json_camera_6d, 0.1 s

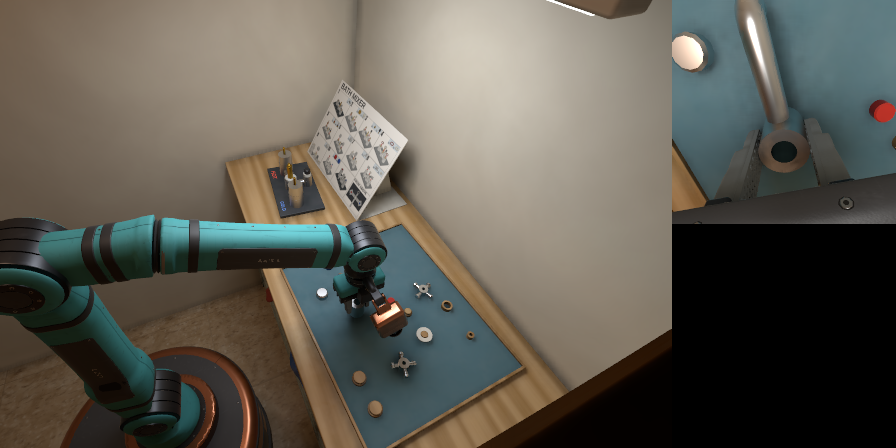R 52 200 881, 0 69 72, 92 -29 28, 38. Camera 825, 0 -69 -73
{"arm": {"position": [0.052, 0.200, 0.881], "rotation": [-0.401, -0.662, 0.633, 0.916, -0.287, 0.281], "gripper": 0.038}}

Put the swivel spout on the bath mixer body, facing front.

{"arm": {"position": [0.034, 0.154, 0.896], "rotation": [-0.547, -0.612, 0.571, 0.837, -0.393, 0.380], "gripper": 0.026}}
